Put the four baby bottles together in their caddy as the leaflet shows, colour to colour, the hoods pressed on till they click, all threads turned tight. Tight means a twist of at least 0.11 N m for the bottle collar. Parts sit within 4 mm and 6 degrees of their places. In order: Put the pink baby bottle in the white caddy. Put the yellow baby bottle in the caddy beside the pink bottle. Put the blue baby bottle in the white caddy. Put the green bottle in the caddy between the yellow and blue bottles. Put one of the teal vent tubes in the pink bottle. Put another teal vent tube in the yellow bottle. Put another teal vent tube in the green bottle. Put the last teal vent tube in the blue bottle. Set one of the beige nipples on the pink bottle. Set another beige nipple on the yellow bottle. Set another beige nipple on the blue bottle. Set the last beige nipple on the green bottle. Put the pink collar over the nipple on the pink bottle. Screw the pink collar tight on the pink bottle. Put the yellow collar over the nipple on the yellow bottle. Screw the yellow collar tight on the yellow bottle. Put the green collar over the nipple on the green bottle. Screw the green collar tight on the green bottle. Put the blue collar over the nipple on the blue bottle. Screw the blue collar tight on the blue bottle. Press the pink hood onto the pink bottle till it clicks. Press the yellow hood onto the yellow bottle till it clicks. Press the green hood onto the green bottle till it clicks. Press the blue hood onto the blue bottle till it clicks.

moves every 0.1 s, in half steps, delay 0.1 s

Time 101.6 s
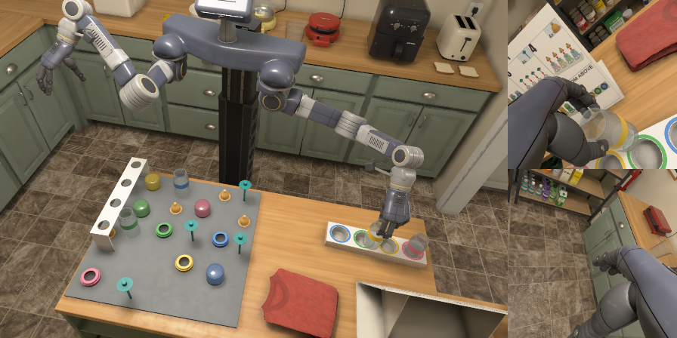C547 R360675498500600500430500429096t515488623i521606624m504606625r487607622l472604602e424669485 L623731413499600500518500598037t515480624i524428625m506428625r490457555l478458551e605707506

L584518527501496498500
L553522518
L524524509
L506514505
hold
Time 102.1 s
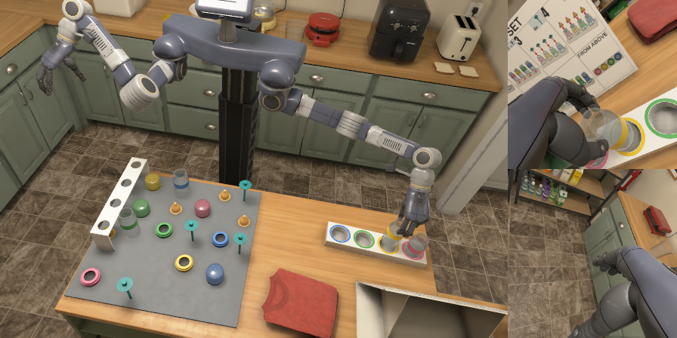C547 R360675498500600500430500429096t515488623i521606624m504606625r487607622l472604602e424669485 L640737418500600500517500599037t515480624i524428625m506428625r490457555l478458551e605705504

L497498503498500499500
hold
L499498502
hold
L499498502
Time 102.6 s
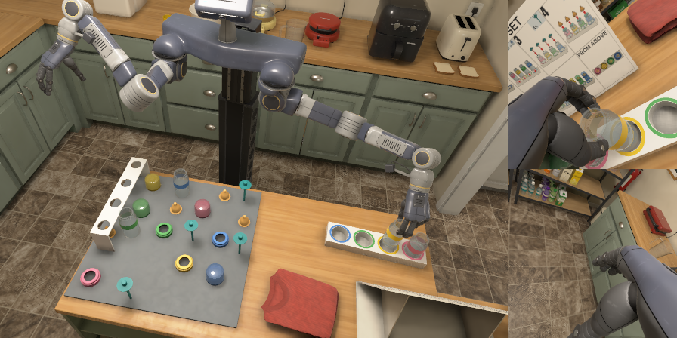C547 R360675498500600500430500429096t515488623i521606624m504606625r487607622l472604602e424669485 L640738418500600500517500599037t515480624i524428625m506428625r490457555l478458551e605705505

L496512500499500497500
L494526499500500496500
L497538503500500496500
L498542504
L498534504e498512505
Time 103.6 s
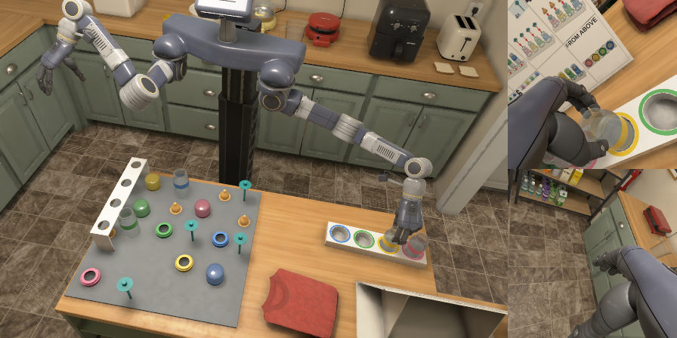C547 R360675498500600500430500429096t515488623i521606624m504606625r487607622l472604602e424669485 L639748418503600499517500599037t515480624i524428625m506428625r490457555l478458551e603711506

L499502502t502481496i498510498m500511497
L499500502500502500500t501493499i499503499m500504499
Lt500501500i500499500m500499500
L499500502500502500500t500502500i501498500m500498500
Lt500502500i501497500m500496500
L497498503t500503500i500496500m500496500
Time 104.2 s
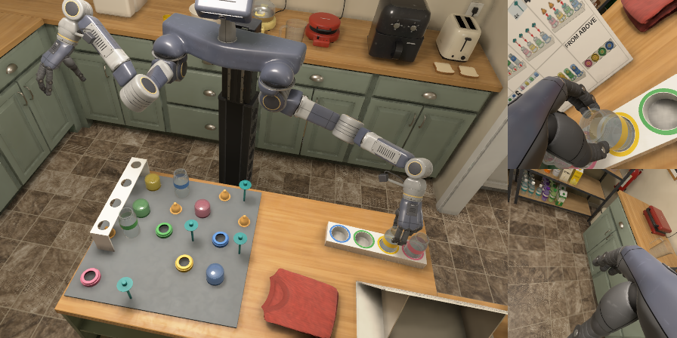C547 R360675498500600500430500429096t515488623i521606624m504606625r487607622l472604602e424669485 L639749418503600499518500598042t515483624i524426625m506426625r490457555l478458551e603711506

Lt500504500i500495500m500495500r500502504l501502504
Lt500502500i500497500l500501503
Lr500502507l501502505
Lr500501504l500500503
Ll500500503
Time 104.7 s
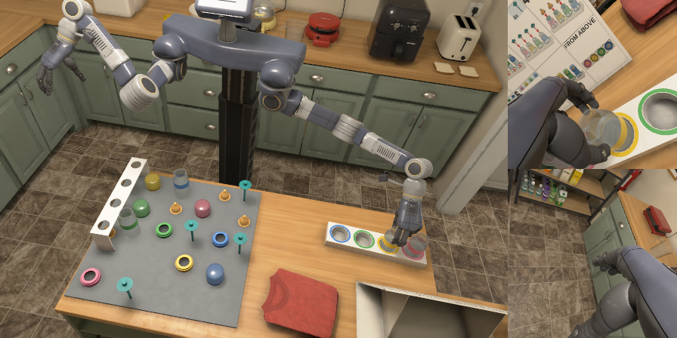C547 R360675498500600500430500429096t515488623i521606624m504606625r487607622l472604602e424669485 L639749418503600499518500598051t515486624i524421625m506420625r490459560l478460555e603711506

L497496503r500500502l500500502
hold
Lr500500502l501500501
Lr500500502l501500501
hold
L499488502t500503500i500497500m501497500l500500501
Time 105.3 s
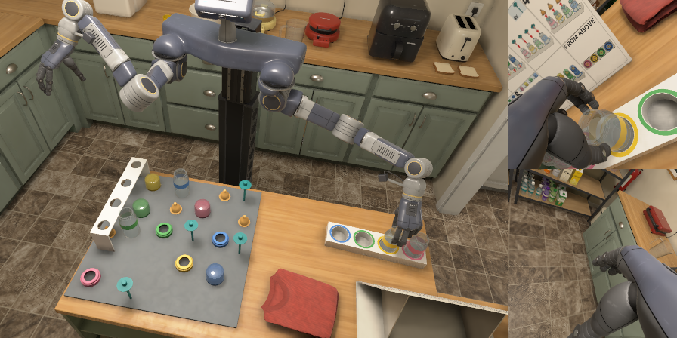C547 R360675498500600500430500429096t515488623i521606624m504606625r487607622l472604602e424669485 L639749418503600499518500598051t515486624i524421625m506420625r490459565l478460558e603711506

L498472504
L486462507500502500500
L466466511
L438476520500502500500
L410484529500504500500e498530548
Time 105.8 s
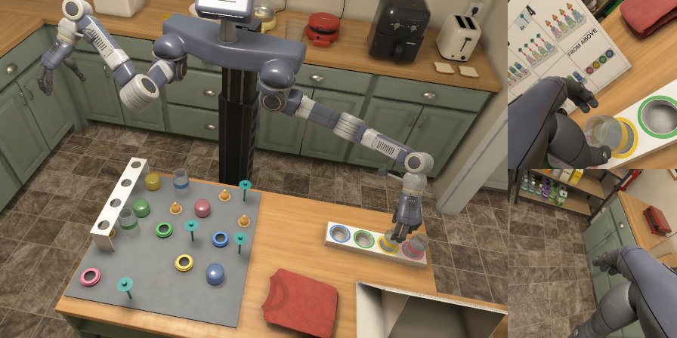C547 R360675498500600500430500429096t515488623i521606624m504606625r487607622l472604602e424669485 L635742418503600499519500598056t514489624i524418625m507418625r490459566l478460559e604710508

L388488535500506500500e488546545
L380492536502506501500e470572522
L379492535501506503500e455588497
L379494535501506503500e442592482
L380494538501506503500e445576481
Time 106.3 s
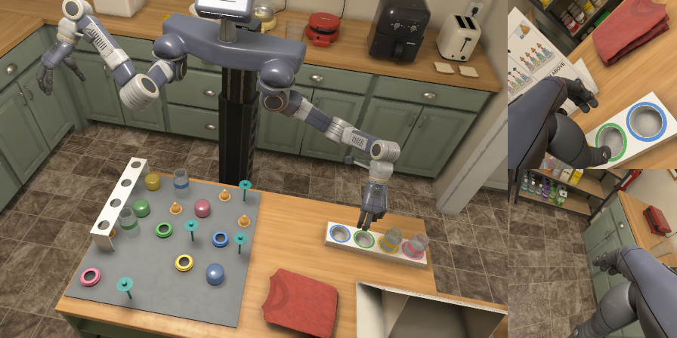C547 R360675498500600500430500429096t515488623i521606624m504606625r487607622l472604602e424669485 L606739427503600499523500597056t514489624i524418625m507417625r490459566l478460559e598726517

L380494538502506501500
L380494538502506501500
L380496538501508503500
L378496537501508503500e477522492
L379496535502508501500e484514486
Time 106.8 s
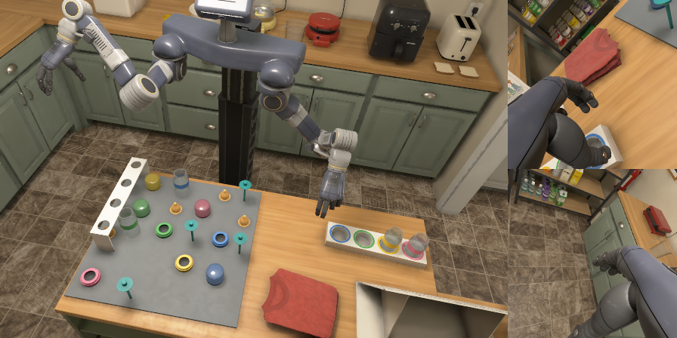C547 R360675498500600500430500429096t515488623i521606624m504606625r487607622l472604602e424669485 L573738436502600499529501596056t514489624i524418625m507417625r490459566l478460559e586741515

L379494535501508503500e486510478
L380494536501506503500e495500473
L380494536501508503500e496494461
L382494537502508501500e495488443
L380494536500506500500e513464427
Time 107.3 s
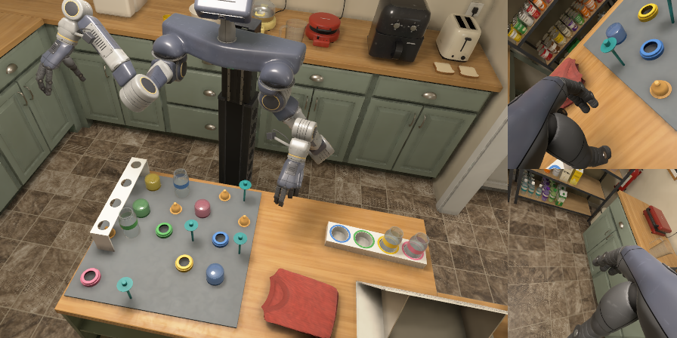C547 R360675498500600500430500429096t515488623i521606624m504606625r487607622l472604602e424669485 L540737445502600499535500594056t514489624i524418625m507417625r490459566l478460559e583743509

L380494536499506502500e524436410
L380496536501508503500e508422387
L380494536501508503500e480410366
L380494536501506503500e452392355
L380494538501504503500e419390360
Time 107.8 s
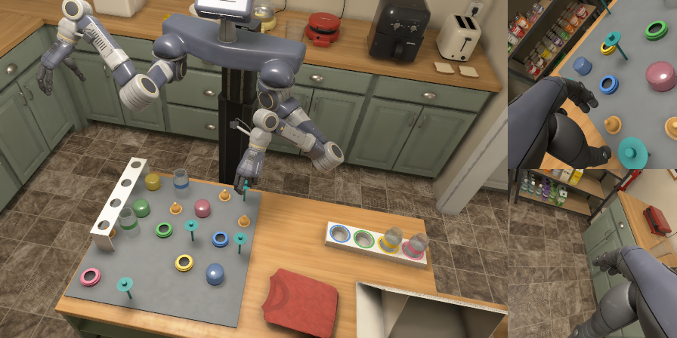C547 R360675498500600500430500429096t515488623i521606624m504606625r487607622l472604602e424669485 L507736455502600499542500591056t514489624i524418625m507417625r490459566l478460559e584725480

L380494538501506503500e385404382
L380494538501506503500e369418407
L380494538501506503500e356436435
L380496538499506502500e355444456
L389500535499504502500e373462475
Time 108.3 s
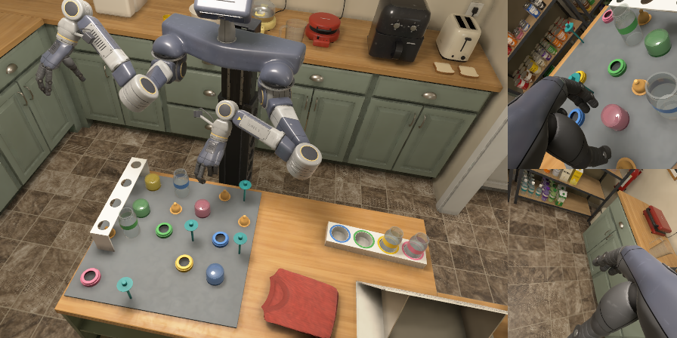C547 R360675498500600500430500429096t515488623i521606624m504606625r487607622l472604602e424669485 L473734464501600500546500589056t514489624i524418625m507417625r490459566l478460559e552699450

L405504529501504503500e398486493
L433510522501504503500
L465516515
L488514508
hold
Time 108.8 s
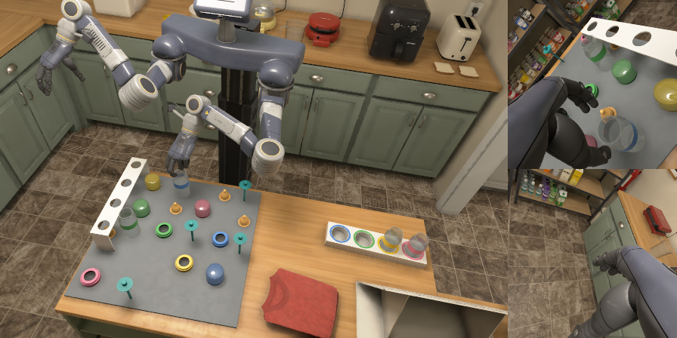C547 R359675498500600500430500429096t515488623i521606624m504606625r487607622l472604602e424669485 L451737471501600500549500587056t514489624i524418625m507417625r490459566l478460559e526695447

hold
L502500501
hold
L501506503
L504516502
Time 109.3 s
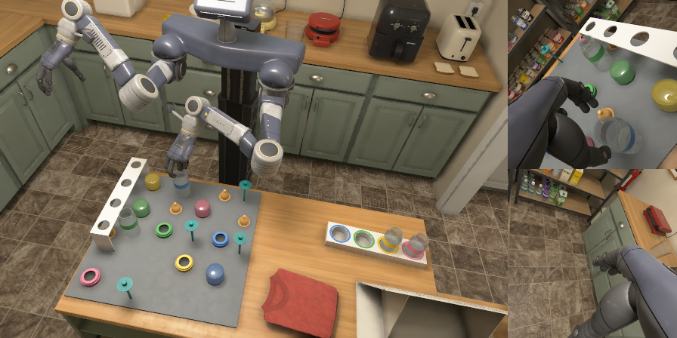C547 R360675498500600500430500429096t515488623i521606624m504606625r487607622l472604602e424669485 L450738471500600500549500587056t514489624i524418625m507417625r490459566l478460559e526696447

L504528502
L504536502
L504534502t501494500i500505500m500505500e509512500
L502524501
L502514501i500505500m500505500
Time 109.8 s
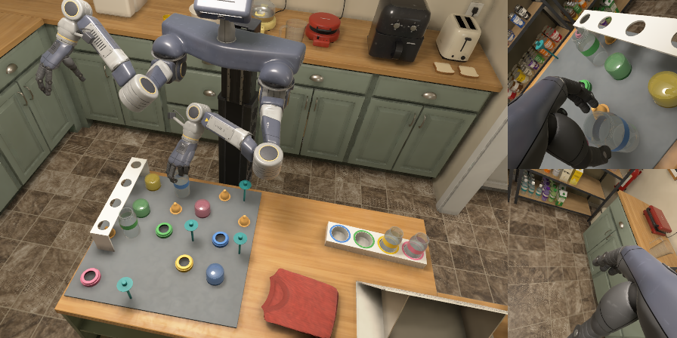C547 R360675498500600500430500429096t515488623i521606624m504606625r487607622l472604602e424669485 L451745471500600500549500587054t515488624i524419625m507419625r490459566l478460559e527699448

Lt500496500i500505500m500505500
Lt500496500i500505500m500505500
Lt500496500i500505500m500505500
Lt500500499i499500500m500501500
Lt500490498i499504499m499504498r500500499l501500499
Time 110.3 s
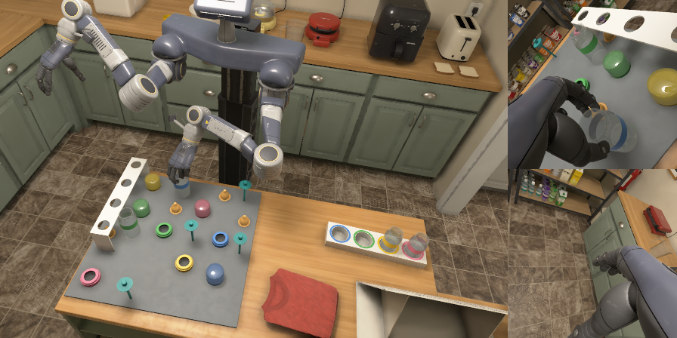C547 R360675498500600500430500429096t515488623i521606624m504606625r487607622l472604602e424669485 L451747471500600500549500587041t515483625i524427625m507426626r490459566l478460559e527700448

Lt501480496i499508498m499508497r500500497l501500497
Lt502473493i499512497m499512496
Lt502475494r500500497l501500497
L502500501t502475494i499513497m500513496r500500497
Ll500500498
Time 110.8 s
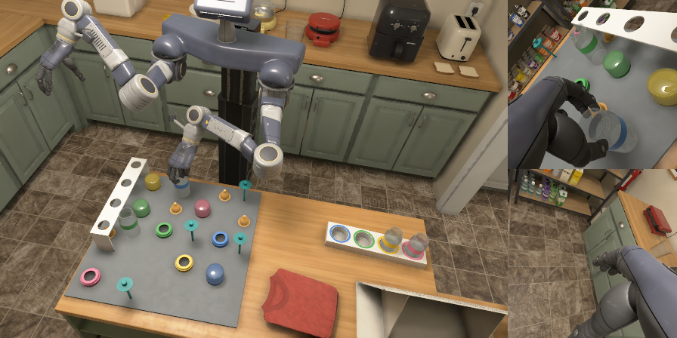C547 R360675498500600500430500429096t515488623i521606624m504606625r487607622l472604602e424669485 L451747471500600500549500587038t515480624i524427625m506427625r490460563l479460556e527700448

Lr500500497l500500498
L504500502
Lr500499497l500499498
L502496501
L502476501500502500500
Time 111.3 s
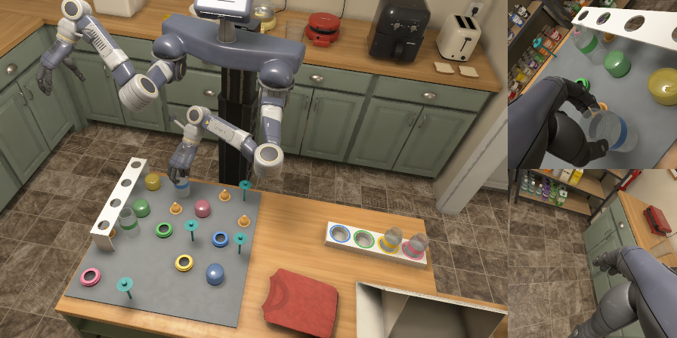C547 R360675498500600500430500429096t515488623i521606624m504606625r487607622l472604602e424669485 L451747471500600500549500587038t515480624i524428625m506427625r490459558l478460553e528700448

L504452502498504499500r500499498l500499499
L516428499500508500500e520464494
L528412495500510500500e533456495
L547414488500512500500e562464495
L566426481500514500500e584474503
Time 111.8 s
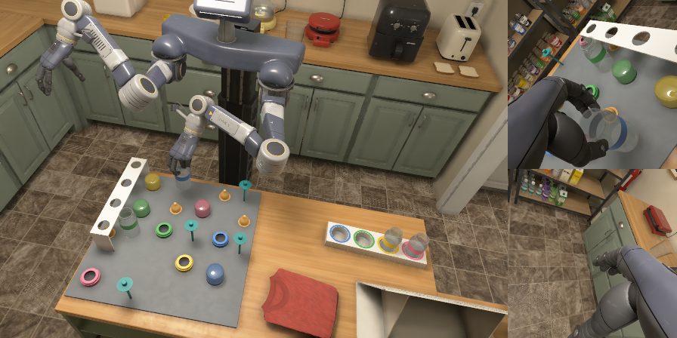C547 R359675498500600500430500429096t515488623i521606624m504606625r487607622l472604602e424669485 L454733470500600500554500584037t515480624i524428625m506427625r490458556l478459551e531693447

L583444476500514500500r499499500l500500499
L598460472500514500500
L613480468500516500500
L621490465500518500500
L626496465501520498500e647568602
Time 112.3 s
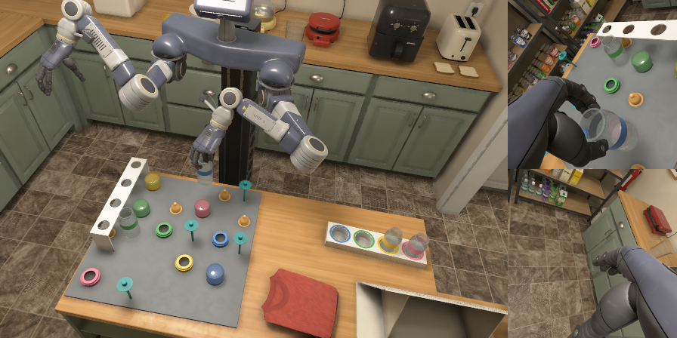C547 R360675498500600500430500429096t515488623i521606624m504606625r487607622l472604602e424669485 L478719462499600499565501576037t515480624i524428625m506427625r489457556l478459551e563695453

L626498465501520498500e622570617
L624498464500520500500e591572623
L624498464500520500500e563564617
L624500464499520497500e539550597
L624500464499520497500e524536577
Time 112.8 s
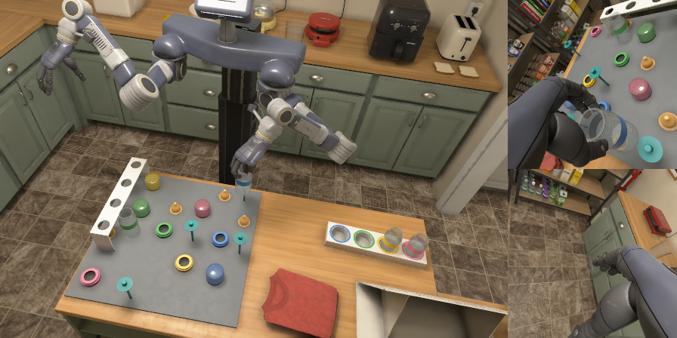C547 R360675498500600500430500429096t515488623i521606624m504606625r487607622l472604602e424669485 L516718451499600500579501561037t515480624i524428625m506427625r489457556l478459551e595717490

L624500464499522497500e516520558
L624500464499522497500e512506541
L624500464501520498500e511496525
L624498464501520498500e512484512
L621498465499520497500e521460512
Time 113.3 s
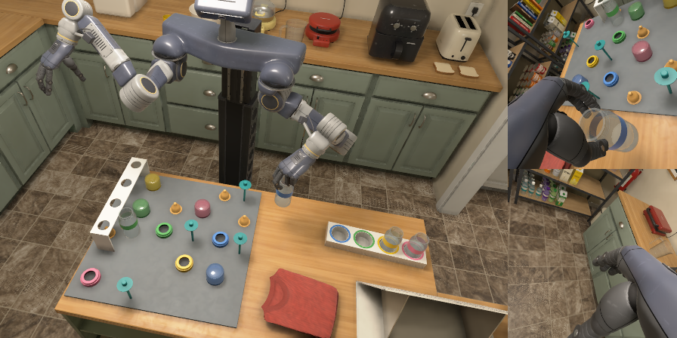C547 R360675498500600500430500429096t515488623i521606624m504606625r487607622l472604602e424669485 L547719442499600500589501546037t515480624i524428625m506427625r489457556l478459551e598720501

L621498465499520497500e524448506
L623500466499520497500e522436499
L620504464499518497500e515438487
L607518467499516497500e508444482
L589536473499514497500e503458479
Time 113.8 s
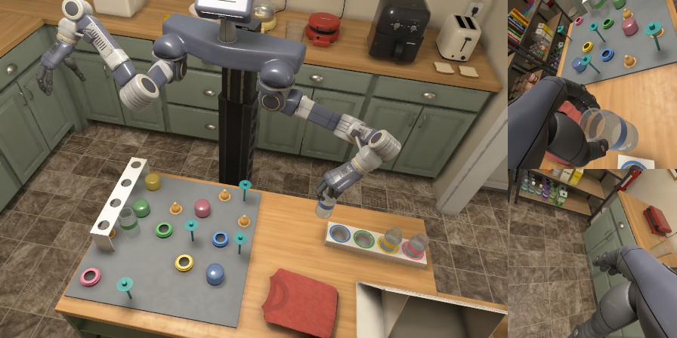C547 R360675498500600500430500429096t515488623i521606624m504606625r487607622l472604602e424669485 L582719432499600500596501529037t515480624i524428625m506427625r489457556l478459551e604706501

L566556481499512497500e498484481
L540570490499510497500e493510486
L518562495499508497500
L504544500
L497522501
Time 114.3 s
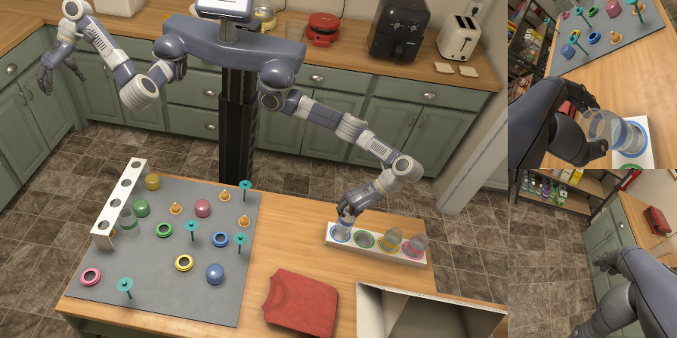C547 R360675498500600500430500429096t515488623i521606624m504606625r487607622l472604602e424669485 L598736427499600500598501518037t515480624i524428625m506427625r489457556l478459551e603704498

hold
hold
hold
hold
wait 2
L496496505
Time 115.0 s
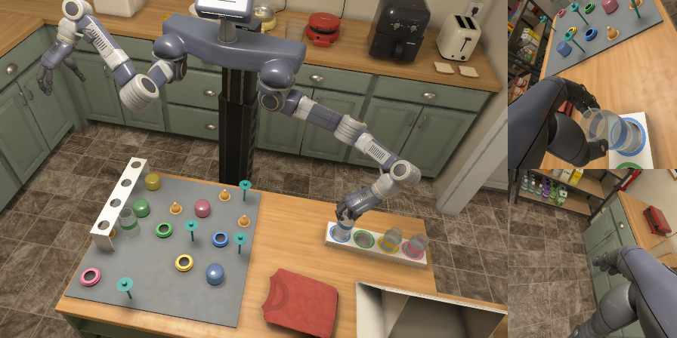C547 R360675498500600500430500429096t515488623i521606624m504606625r487607622l472604602e424669485 L598738427500600500598500518037t515480624i524428625m506427625r489457556l478459551e603705498

hold
hold
hold
L498514504497502501500
L498530505497502503500
L499540506497500503500
